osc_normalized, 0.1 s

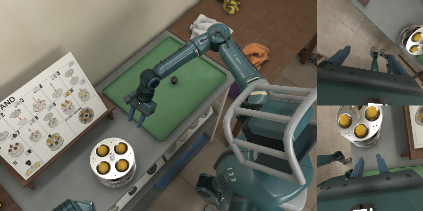R 501 -145 171, 19 46 -87, 93 -36 2, 37. L 495 308 303, 0 0 -100, 0 -100 0, 110. Base. Camera 232 401 1292, 15 -49 -86, -96 -28 -1

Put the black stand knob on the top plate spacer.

[-0.030, -0.137, -0.030, -0.044, 0.021, 0.011, 0.33, 0.000, 0.000, 0.000, 0.000, 0.000, 0.000, -1.00, 0.000, 0.000, 0.000]
